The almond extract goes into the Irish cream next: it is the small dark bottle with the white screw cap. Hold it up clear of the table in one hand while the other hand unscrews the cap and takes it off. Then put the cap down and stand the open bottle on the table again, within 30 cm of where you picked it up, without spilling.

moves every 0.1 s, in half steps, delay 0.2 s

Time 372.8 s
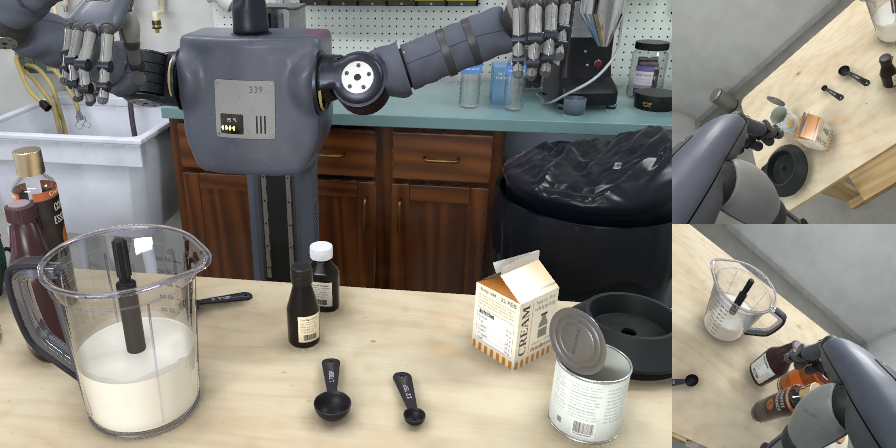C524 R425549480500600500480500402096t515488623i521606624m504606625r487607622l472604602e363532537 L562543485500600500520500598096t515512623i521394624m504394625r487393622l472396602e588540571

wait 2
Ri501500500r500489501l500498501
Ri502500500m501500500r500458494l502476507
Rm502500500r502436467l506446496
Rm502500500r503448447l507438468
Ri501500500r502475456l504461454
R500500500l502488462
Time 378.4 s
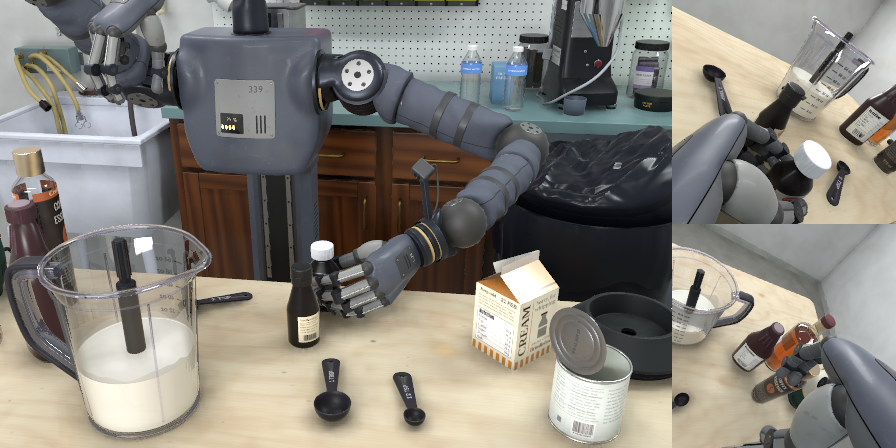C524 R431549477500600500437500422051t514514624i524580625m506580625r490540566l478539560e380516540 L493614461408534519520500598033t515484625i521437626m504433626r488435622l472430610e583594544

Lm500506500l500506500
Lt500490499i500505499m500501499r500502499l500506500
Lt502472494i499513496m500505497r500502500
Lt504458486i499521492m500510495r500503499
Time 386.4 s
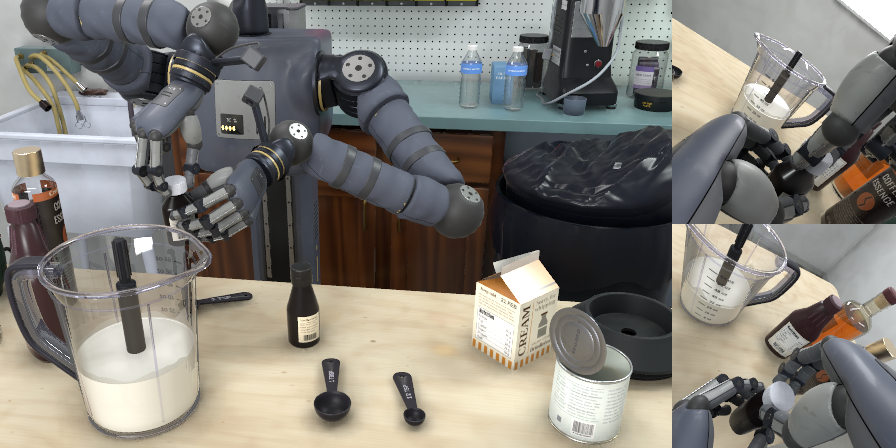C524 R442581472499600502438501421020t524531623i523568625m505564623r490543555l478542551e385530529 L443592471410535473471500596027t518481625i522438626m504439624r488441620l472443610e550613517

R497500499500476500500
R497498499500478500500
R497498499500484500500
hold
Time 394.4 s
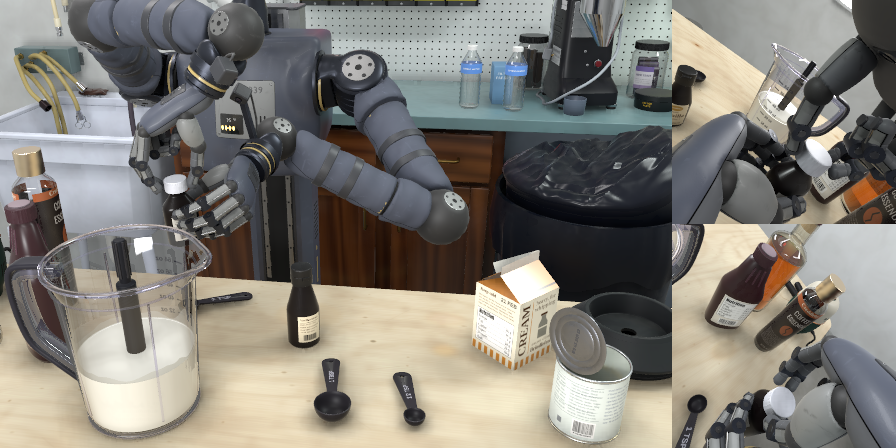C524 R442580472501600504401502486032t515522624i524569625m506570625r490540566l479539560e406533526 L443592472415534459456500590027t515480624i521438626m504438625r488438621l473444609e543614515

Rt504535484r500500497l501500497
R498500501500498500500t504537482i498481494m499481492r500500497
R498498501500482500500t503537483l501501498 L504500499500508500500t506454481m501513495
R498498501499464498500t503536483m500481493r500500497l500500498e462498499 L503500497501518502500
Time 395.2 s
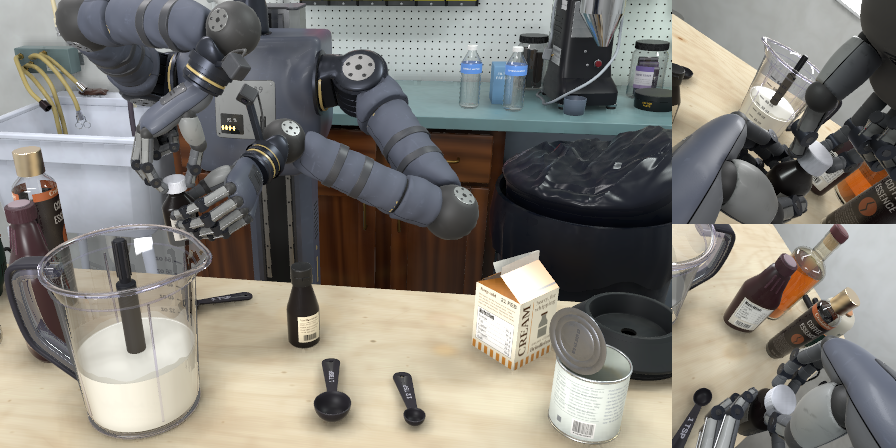C524 R442580472501600505410503457022t517529623i524565624m506567624r491540559l479539553e396531527 L442592472410534472470500595027t516481625i521438626m505438625r488439621l473444609e551611517

R498498501499428496500t498517495i498493498m500493498r499501499 L503498495501536502500
R498498501499426496500t498515496i499494498m500494498r499501499l500501499e427516508 L501498496501536502500
R498498501499426496500t498513497i499495499 L500500494501536504500
R496498499499428496500t498514496r500501499l500501499 L500500494501536504500
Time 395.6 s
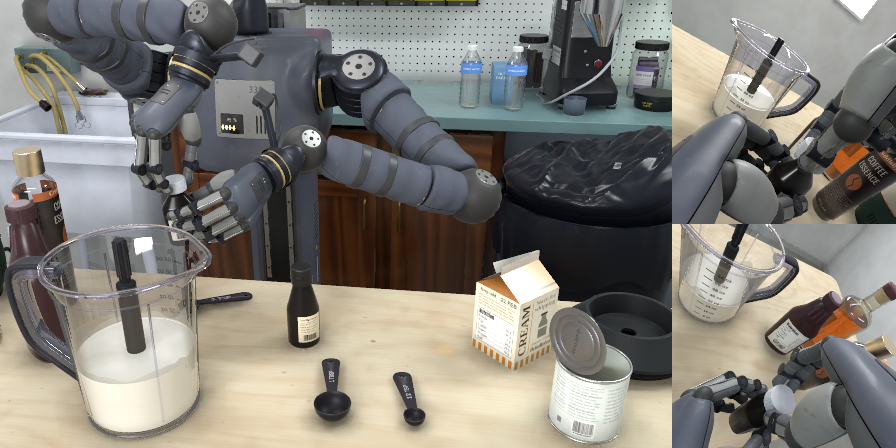C524 R442580472502600505444505417024t517529624i523567625m506568625r490541557l479540552e382531530 L442593471406534496495499600027t517481625i521438626m505438625r488440621l473444609e559604519

R498498501497428497500t499517494i499493498m500492497r500502499 L501498496501534502500
R498498501497426497500t499518494 L501498496501534502500
R498498501499430496500t499519494i499492498m500491497 L502498493501532502500t502454481m500512495
R497498499499434496500t500524491i499489497m500488495 L501498491501530502500
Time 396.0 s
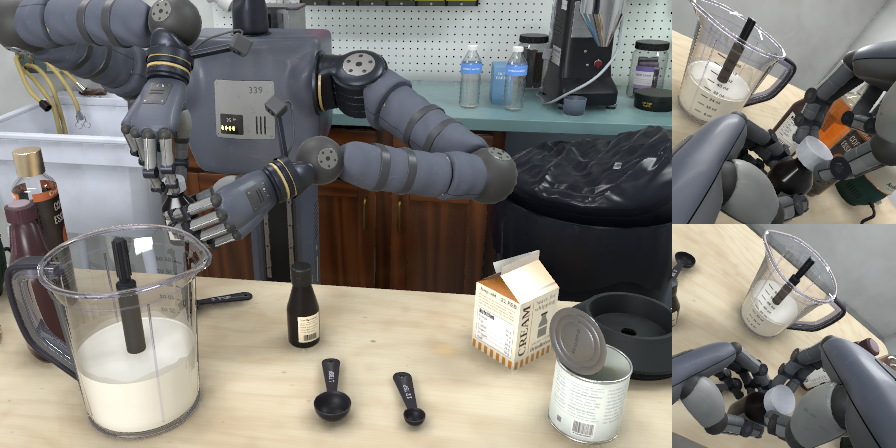C524 R442580472501600505493505400024t516529624i523567625m506568625r490543556l478541551e368536531 L441593472408533520520498598027t517480625i521438626m505438625r488440621l473444609e563593517

R499498498499434496500t500525491 L499500492501530502500
R498498501499430496500t500526490i498487496m499486494 L498500494501532504500
R498500501499436496500t501525491 L497498497499532504500
R498500501499448496500t502524492i498488497m499485495 L497498497499526503500
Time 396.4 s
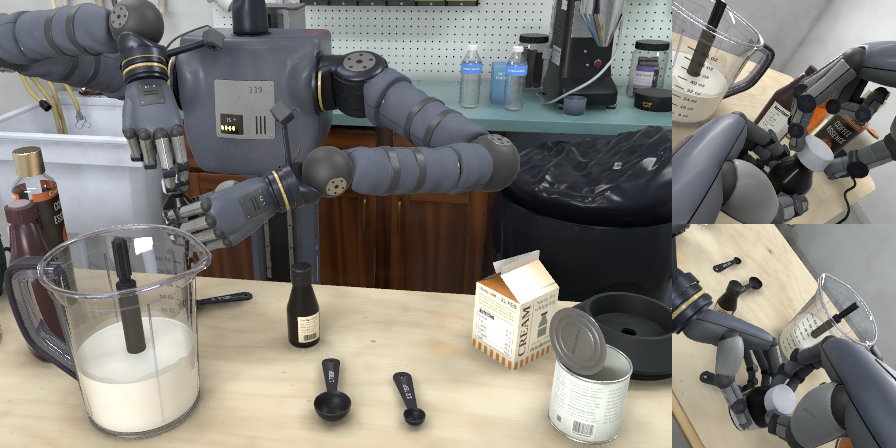C524 R442580472501600505542504409023t515530623i524567625m507569625r490543556l478541551e361545532 L441593471414531541542498591027t517480625i521438626m504438625r488440621l473444609e560594514

R498496501499466498500t502523492i499489497m500486495 L499498498501516502500
R500492500t502522493i499490498m500487496
R501486502t501519494i499491498m500489497 Lt501454481
R501480502t501517495i498492498m500490497
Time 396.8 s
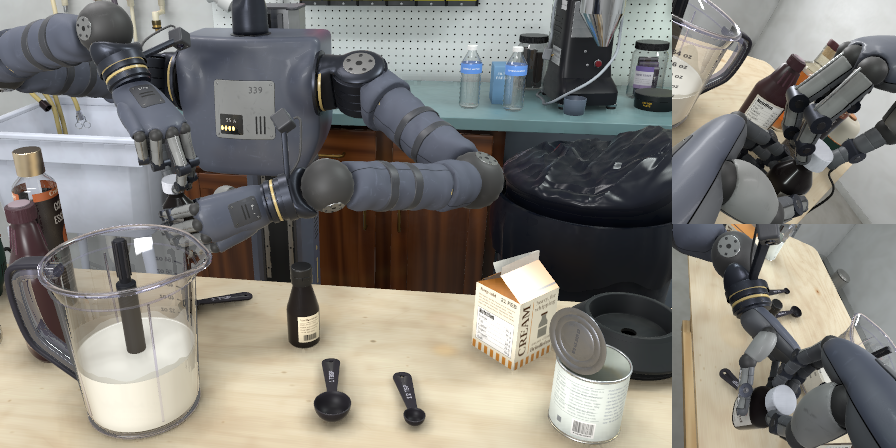C524 R441579472501600505569502427023t515529624i524566625m506569625r490543556l478541551e360549531 L441592471421530554556499583027t517480625i521438626m504438625r488440621l473444609e555598513

R500472500t501515496i498493498m500491497
R499468498t501512497i499494498m500492497
R499478498t501512497i499495499
Rt501512497
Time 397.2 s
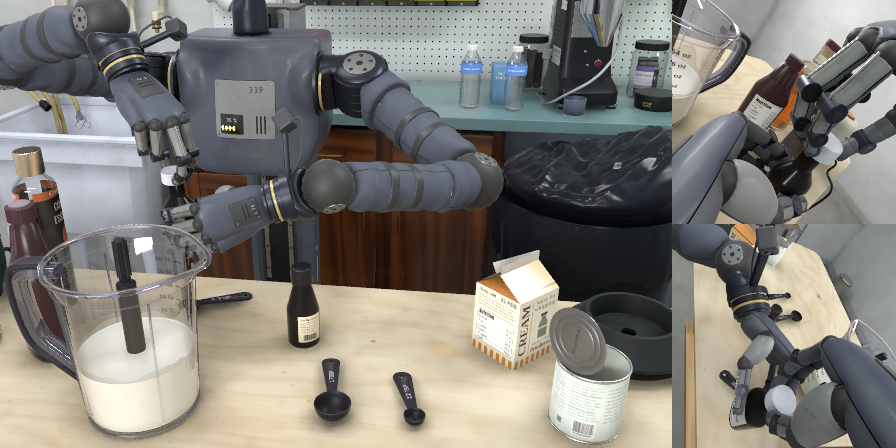C524 R441575472502600505569502427024t515529624i523566625m506569625r490543556l478541551e361547531 L441592471421530554556499583027t516480624i521438626m504438625r488439621l473444609e555598513

R500498500t501513497
hold
hold
R487504504500506500500 L509498501498494501500
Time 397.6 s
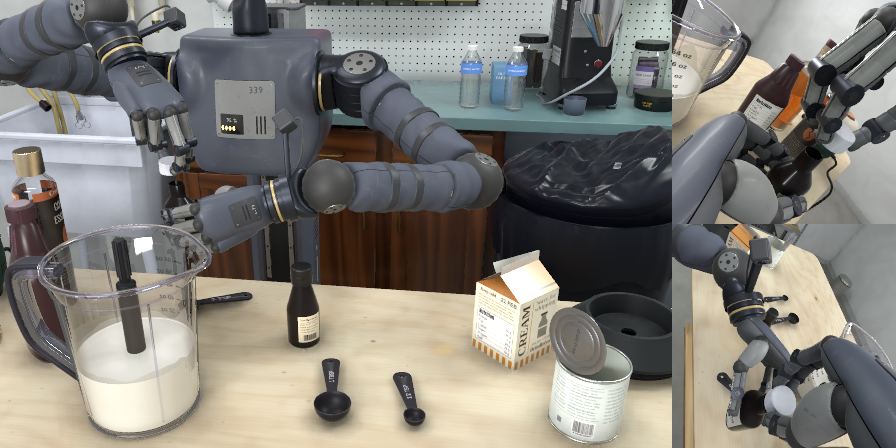C524 R441573472501600505569503427024t515528624i523566625m506568625r490543556l478541551e361547531 L441592471421530554556499583027t516480624i521438626m504438625r488439621l473444609e555598513

R469510508498514501500t501511497i500496499m500493498 L523498501498488501500
R455528510496522501500 L538498501497480499500
R449552512496526501500m500494498 L546496500497474499500
R457576511496528501500i499496499 L554496500496470501500
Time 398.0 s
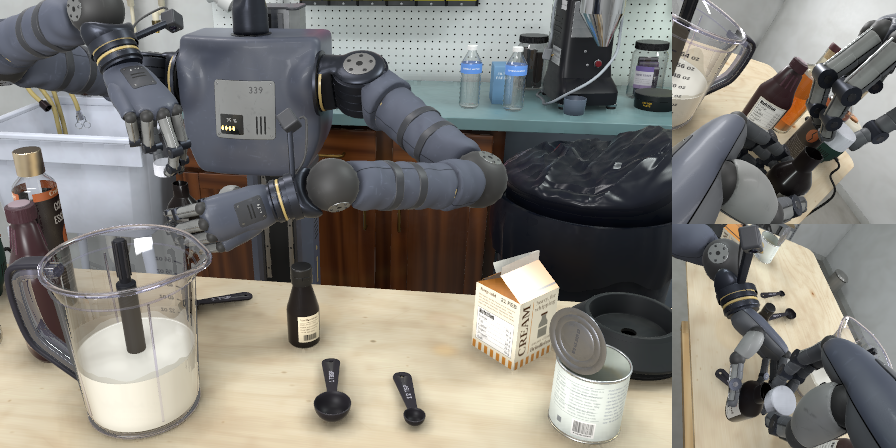C524 R437574472502600504563502423024t515528624i524566625m506568625r490543556l478541551e356547534 L445592471418530549551500586027t516480624i521438626m504438625r488439621l473444609e561596516

R469590508497524503500t502511497m500493498e466524519 L558498498496470501500
R480596504499520503500 L564496497496472501500
R484598503498518501500t502512497 L570494497496474501500
R486598502498514501500t501513496i499495498m499493497 L577494492497476499500
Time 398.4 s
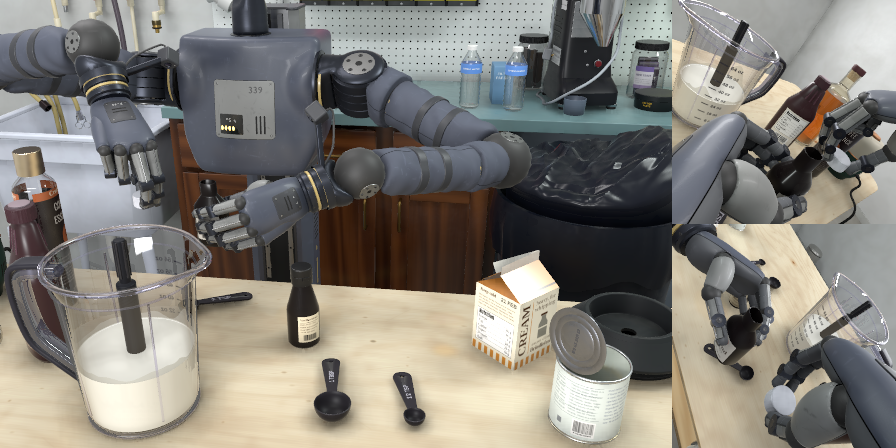C524 R429591474501600501548501412024t515528624i524566625m506568625r490543556l478541551e348553538 L456592470409531529531502595027t515480624i521438626m504438625r488439621l473444609e574589526

R489598504 L585494490497478499500
R490586503t500514496i499494498m500492497 L588496487498478501500
R492570502500502500500t501518495i499492498m500491497 L588502485498478501500
R494552502t501524492i499489497m500488495 L581518483498482501500t501454481i499527487r501505498
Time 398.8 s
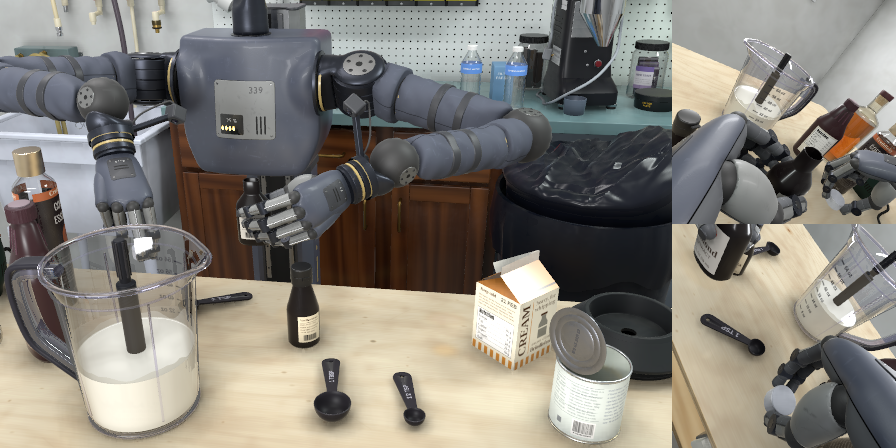C524 R426612475500600500541500409024t516528624i523567625m506568624r490543556l478541551e346562538 L473590467406532511513504599027t515480624i521438626m504438625r488439621l473444609e584582539

R496538501t501522493i499490498m500489496 L569538480498488501500
R498520501t500510497i499496499m500495498 L548562480
R500508500t500499500i500501500m500501500 L526576483500498500500
Rt500498500i500503500m500502500 L511574488
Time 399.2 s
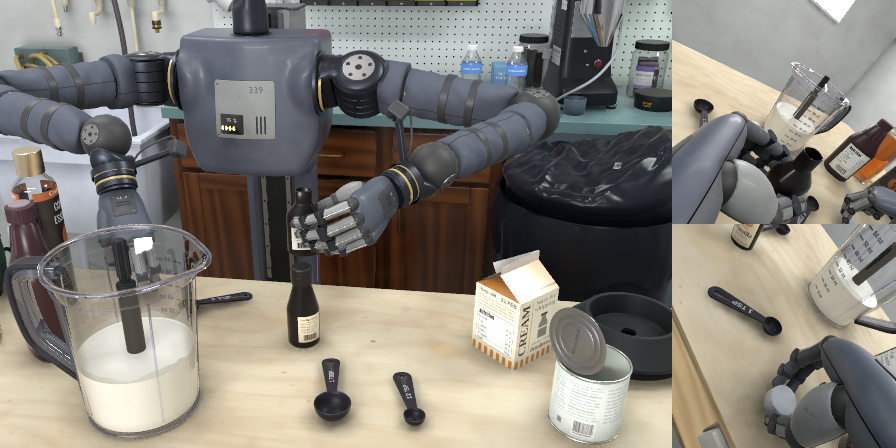C524 R425622475500600500540500408023t516529624i524566625m506568624r490543556l478541551e345567538 L489596463405531500502506600027t514480624i520438625m504438625r488439621l473444609e588581548

Rt500497500i500504500m500503500 L506560492
Rt500496500i500504500m500504500 L503544497
Rt500488500i500510500m500510500r500499502l500499502 L500532500
Rt500485501i500508501m500509501r500500504l500498505 L498518501
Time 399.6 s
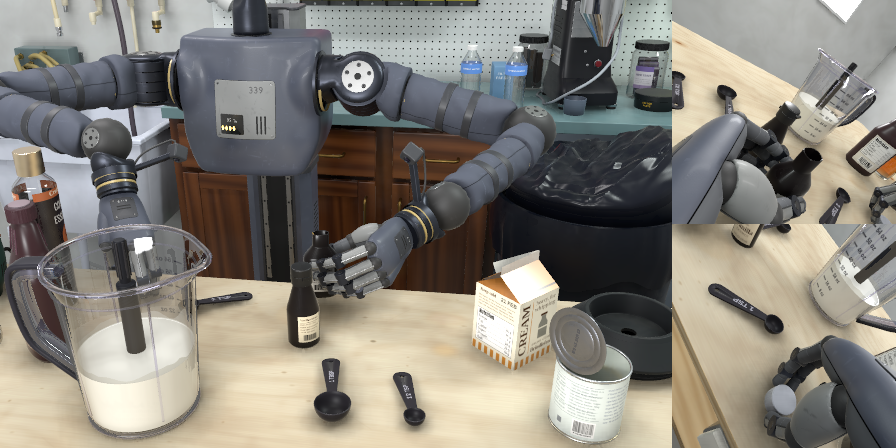C524 R425622475501600500540500408028t516527624i524569625m506571624r490543556l478541551e345567538 L492610460405531500501506600027t514480624i520438625m504438625r488439621l473444609e586590548

Rt499484501m500504501r500499504l500499504
Rt499488500r500498507 L500502500
Ri500502500m500499500r500498505l501498503
Rt500497500r500500503l501498503 Lt502457484i500524489m501511496r500504498
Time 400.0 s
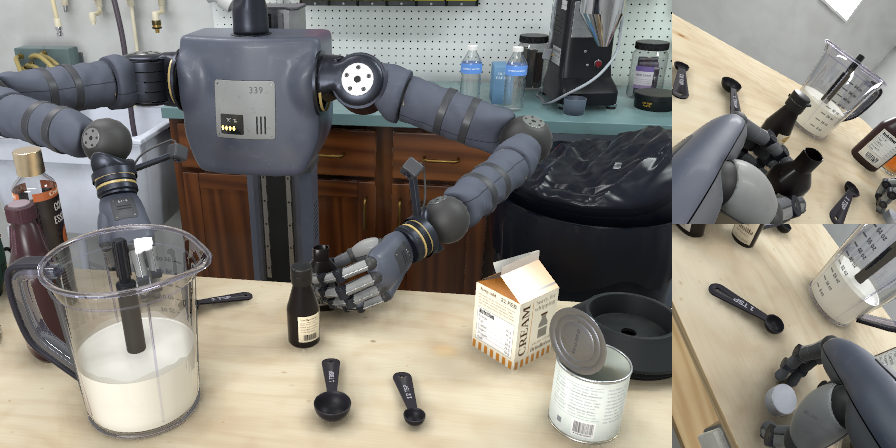C524 R425622475501600500540500408050t515513625i524577626m506579625r490542560l478540555e345567538 L492613460405531499501506600027t514480624i520438625m504438625r488439621l473444609e586592548

Rt500504500r500500502l501499503 Lt500480495i500511496m501505498r500502499
Rt500506500i500502500 Lt500501500i499500500m499500500r500499500
Rt500507500i500499500m500497500l500501502 Lt500502500i499499500m500499500r500498500l500498500
Rt501518498i499492499m500492498r500500499l500501499 Lt500502500i499497500m500497500r500497500l500496500
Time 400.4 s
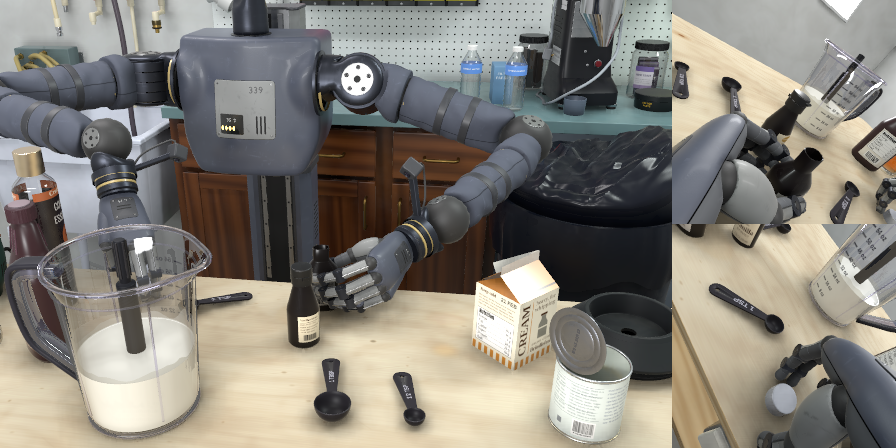C524 R425622475501600500540499408054t515510624i524578625m506579625r490541565l479538558e345567538 L492613460405531499501506600028t515481624i520437626m504437625r488438621l473444609e586592548

Rt502527495i499487498m500487497r500500497l501500497 Lt500503500i500496500m500496500r500496500l500495500
Rt502522496i499490498m500491498l501500497 Lt500505499i500489499m500489499r500490500l499485501
Rt499493502i501504501m500504502r500499500l501500500 Lt500510500i501482500m500483500r500484501l498481502
R500500500t499483502i501511501m500509502r500500502l500500503 Li501482500m500483500r500485501l500480501
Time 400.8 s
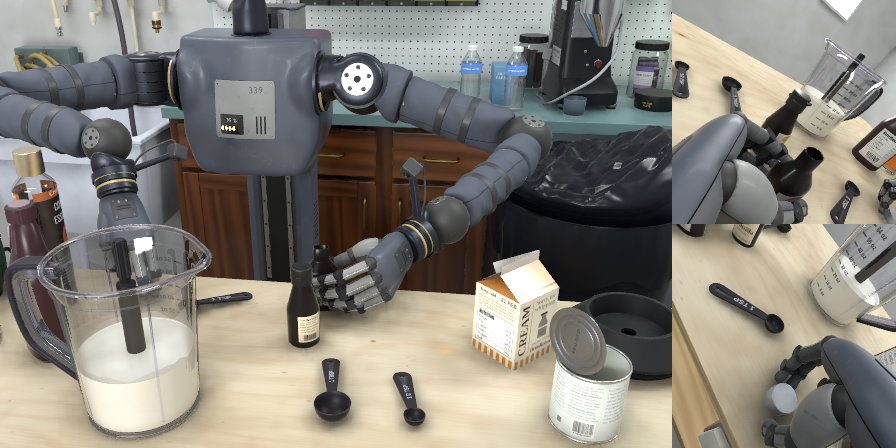C524 R425623475500600500540500408026t516529622i523570624m506570623r490541563l479539557e345567538 L492614460405531500501506600036t515485625i519434626m504434625r488435621l473439609e586592548

Rt499481502i501512501m500511502 Lt500505500i501489500r500487500l501486500
Rt499484501i500510501m500506501r500500502 Lt500501500m500495500
Rt499490500i500501500m500504500 Lt500499500l500494499
Rt499493500i500499500m500504501
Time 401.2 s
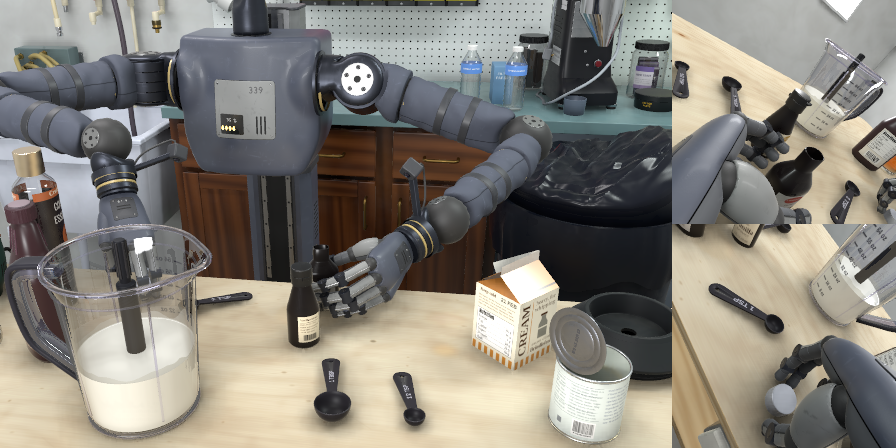C524 R425622475501600500540500408050t515514624i524580625m506578625r490541565l479539559e345567538 L492614460405531500501506600062t515493624i520415626m504416625r488417622l473416610e586592548

R500490500t500497500i500499500m500506501 L513494500
R500474500t501503500 L532484500
R500446500t501506500m500502500 L554468500
R500426500m500498499e501456504 L570450501e518476536
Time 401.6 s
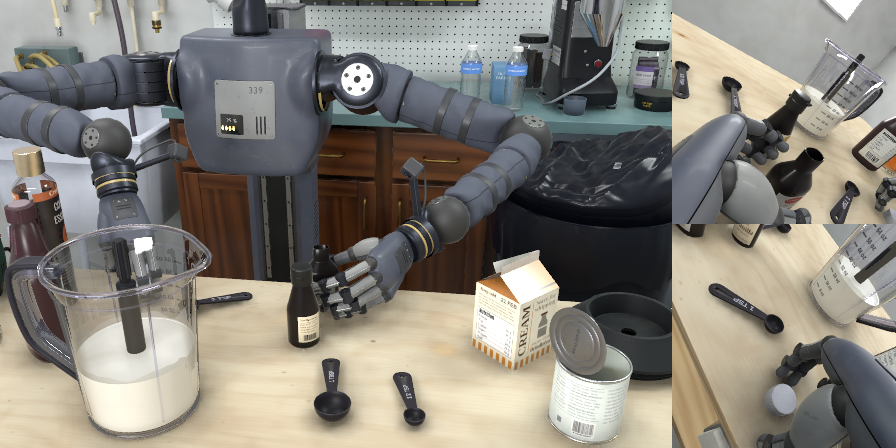C524 R425621475501600500540500408061t514506624i524581626m506583626r490540566l479539559e345566538 L494613460405531499501506600062t515492624i521415625m504415625r488415621l472412609e587591550

R500416500 L558428503e516470531
R500418500 L532412502e511464515
R500428500m500499500 L510408499e508464506
R498442501 L500422500e501480497
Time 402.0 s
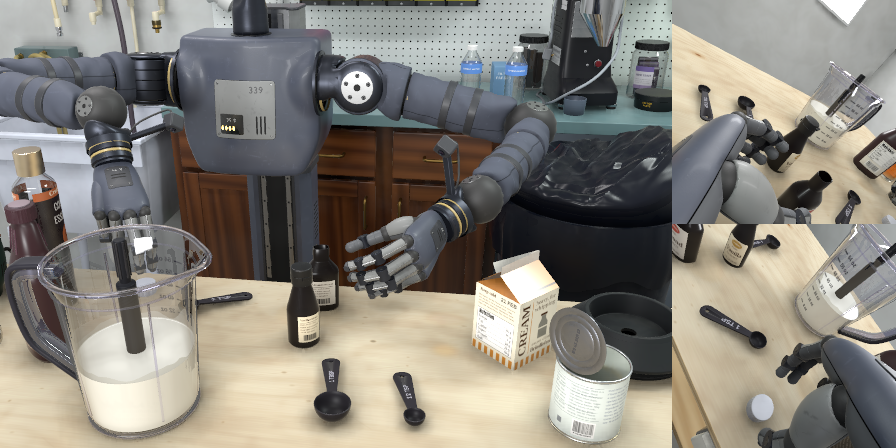C524 R425606475500600500540500408055t515512624i524581626m506582625r490540566l479539559e346557539 L506601461405531499501505600062t515492624i521415625m504415625r488415621l472412609e590584555

R500464500 L498452501e499494498
R500484500 L500480500
hold
hold
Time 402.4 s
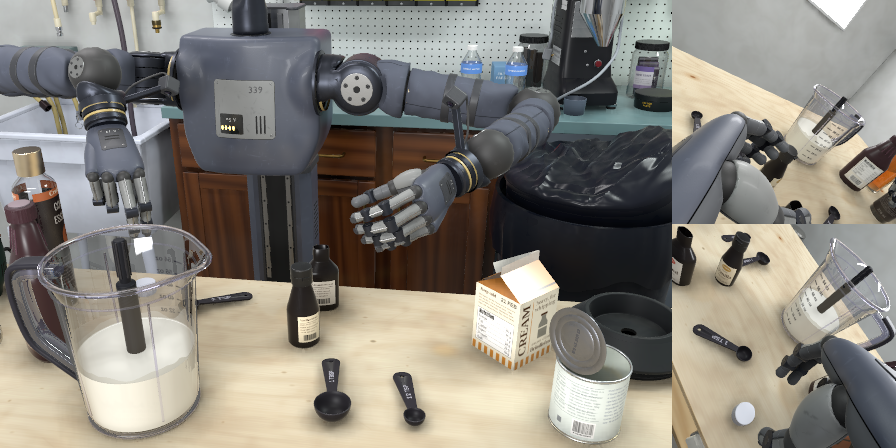C524 R425595475501600500540500408054t515512624i524581626m506582625r490540566l479539559e346552540 L507587461405531499501506600062t515492624i521415625m504415625r488415621l472412609e590580555

hold
R500500500
hold
hold
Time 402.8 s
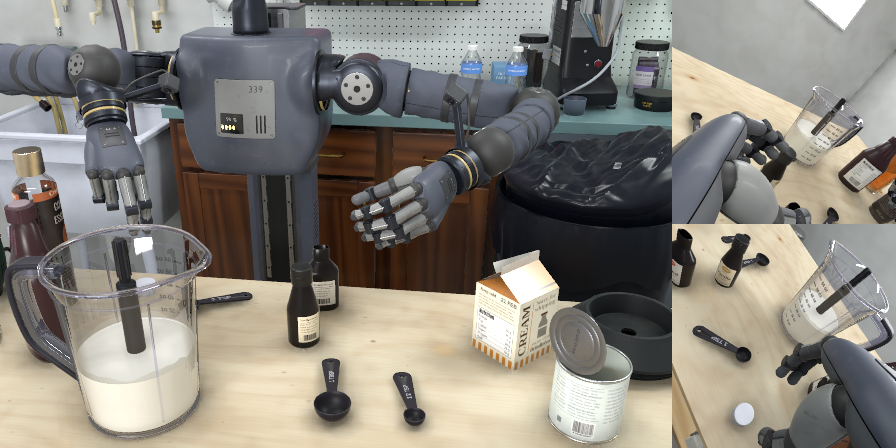C524 R425595475500600500540500408054t515512624i524581626m506582625r490540566l479539559e346553540 L507587460405531499501506600062t515492624i521415625m504415625r488415621l472412609e590581555

hold
hold
hold
hold
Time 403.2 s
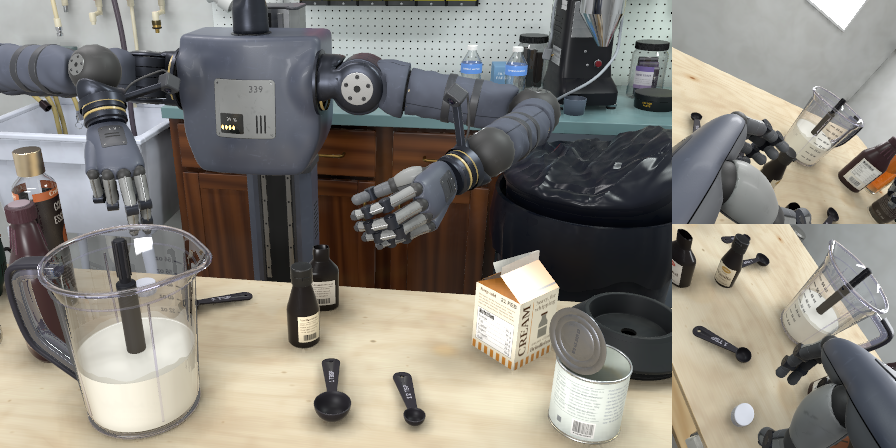C524 R425595475500600500540500408054t515512624i524581626m506582625r490540566l479539559e346553540 L507587460405531499501506600062t515492624i521415625m504415625r488415621l472412609e590581555

hold
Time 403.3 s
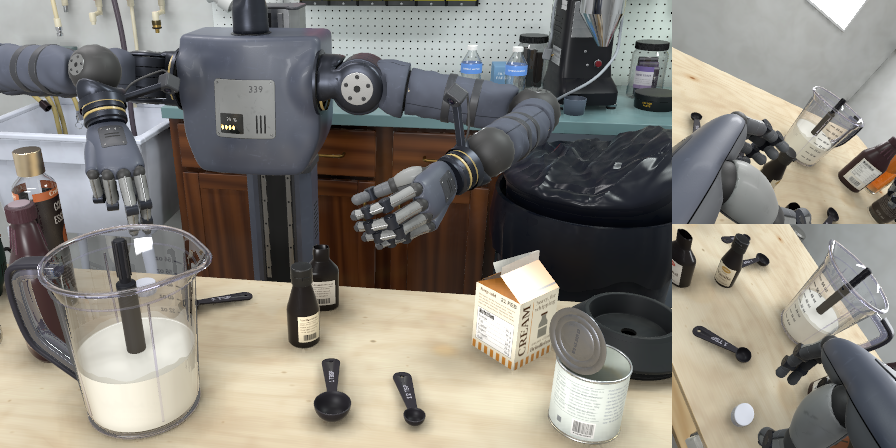C524 R425595475500600500540500408054t515512624i524581626m506582625r490540566l479539559e346553540 L507587460405531499501506600062t515492624i521415625m504415625r488415621l472412609e590581555

L500500500
done
